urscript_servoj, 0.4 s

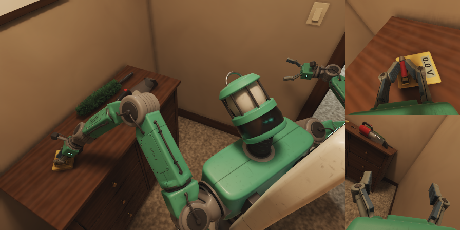R joints 123 121 75 103 147 55 -82, 372 -625 156, 83 55 -11, 56 -78 29, 116. L joints 130 -5 -34 93 137 16 94, 581 614 63, 29 70 -65, 92 -38 0, 14. Torso joints 155. Base. Camera -162 432 887, 60 -34 -73, -54 -84 -4
servoj([2.1421, 2.1071, 1.3075, 1.7988, 2.5683, 0.9680, -1.4361]) # right
rq_move(0) # right
servoj([2.2731, -0.0785, -0.5930, 1.6296, 2.3980, 0.2743, 1.6351]) # left
rq_move(225) # left
set_torso([0.155])
set_base([0.000, 0.000, 0.0000])

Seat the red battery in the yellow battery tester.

servoj([2.1429, 2.1073, 1.3058, 1.7979, 2.5689, 0.9683, -1.4377]) # right
servoj([2.2712, -0.0752, -0.5928, 1.6303, 2.3802, 0.2713, 1.6514]) # left
rq_move(255) # left
